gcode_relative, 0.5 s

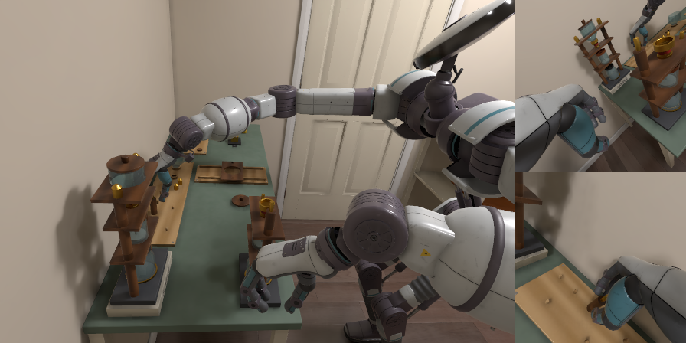R 988 -44 66, 0 -1 -100, 97 23 0, 27, tips 22 33 153, 34 81 155, 9 81 154. L 645 469 197, 0 1 -100, -97 25 0, 28, tips 21 -34 153, 34 -81 154, 9 -82 155. Base. Camera 745 845 679, -10 -87 -49, -99 7 8

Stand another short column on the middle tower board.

T1 G91 G1 X-0.1 Y0.2 Z-2.0 A0.0 B0.0 C0.0 S13.2
T1 M100 (thumb) -0.3 4.0 1.0
T1 M100 (index) 0.0 -7.6 0.1
T1 M100 (middle) 0.8 -7.6 0.1
T2 G91 G1 X0.0 Y0.0 Z0.0 A0.0 B0.0 C0.0 S28.0
